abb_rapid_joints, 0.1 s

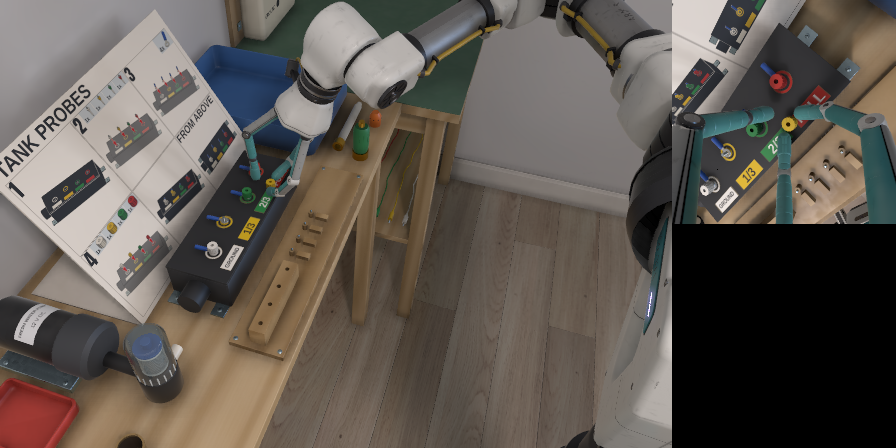R joints 100 59 -99 128 68 -71 -123, 613 -195 78, 39 11 -91, -88 -25 -41, 26, tips 0 -19 199, 17 9 199, -17 10 200. Torso joints 264. Base. Camera 204 397 741, 29 -61 -73, -90 -44 1
MoveAbsJ [99.8,59.4,-98.5,127.7,67.6,-70.6,-123.4], vmax, fine, tool0;
g_MoveTo 25.7;
Set_thumb [0.0,-19.0,199.5];
Set_index [16.9,9.4,199.4];
Set_middle [-16.6,10.0,199.9];
Set_torso [263.8];
Set_base [0.0,0.0,0.0];

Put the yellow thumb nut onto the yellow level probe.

MoveAbsJ [103.2,50.4,-97.3,115.1,85.9,-80.8,-130.9], vmax, fine, tool0;
g_MoveTo 24.8;
Set_index [15.9,9.6,199.6];
Set_middle [-16.3,10.0,199.9];
Set_base [-0.1,0.0,0.0];
